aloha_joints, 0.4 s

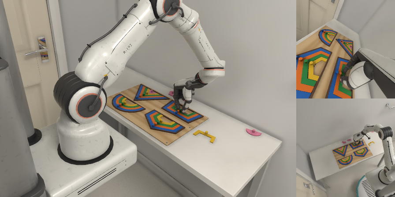R joints 8 43 95 -114 -62 78, 625 59 33, -5 1 -100, 21 98 0, 6, tips 21 47 177, 22 84 178, 10 64 90, -14 61 80, -31 59 73. Torso joints 551. Base. Camera -235 -553 690, 62 60 -51, 71 -70 3
[0.138, 0.752, 1.658, -1.996, -1.088, 1.359, 0.04, 0.021, 0.047, 0.177, 0.022, 0.084, 0.178, 0.010, 0.064, 0.090, -0.014, 0.061, 0.080, -0.031, 0.059, 0.073, 0.551, 0.000, 0.000, 0.000]

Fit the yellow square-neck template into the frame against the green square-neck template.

[0.138, 0.736, 1.662, -2.000, -1.098, 1.374, 0.05, 0.021, 0.047, 0.177, 0.022, 0.086, 0.178, 0.009, 0.062, 0.102, -0.014, 0.058, 0.088, -0.030, 0.057, 0.079, 0.551, 0.000, 0.000, 0.000]
